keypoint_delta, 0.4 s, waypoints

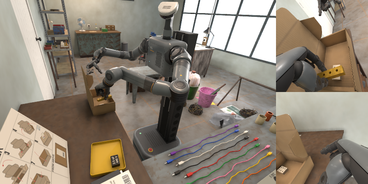R -347 464 1096, 41 64 -65, -85 1 -53, 69, tips 16 -13 122, 29 101 125, 6 43 75, -13 40 67. L -200 497 786, -1 100 1, 84 1 -55, 2, tips 16 -35 123, 25 -63 125, 6 -45 63, -14 -43 57. Base. Camera 614, 2 49 87, 100 -4 0

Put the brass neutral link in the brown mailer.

R500500500504500502497500498t500500500i501504498m500500500r500500499 L436509585495500501506500501t505482493i498518493m500500500r500500500 B500500500
